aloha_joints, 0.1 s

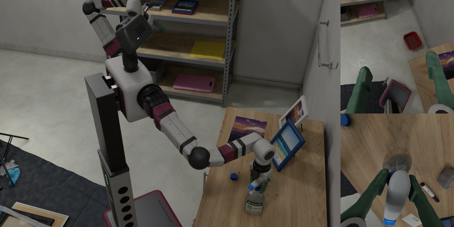R joints 6 72 86 72 -95 166, 350 -577 1030, 0 -1 -100, 21 -98 1, 31. L joints 43 132 128 -64 81 87, 299 300 1358, 57 22 -79, 65 -71 27, 100. Torso joints 872. Camera -368 -1284 2242, 32 69 -65, 89 -45 -3
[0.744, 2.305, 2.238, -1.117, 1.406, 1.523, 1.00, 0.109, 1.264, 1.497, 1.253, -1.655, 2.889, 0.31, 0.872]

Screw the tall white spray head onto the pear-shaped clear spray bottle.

[0.713, 2.351, 2.233, -1.096, 1.360, 1.507, 1.00, 0.118, 1.237, 1.476, 1.224, -1.656, 2.874, 0.00, 0.872]
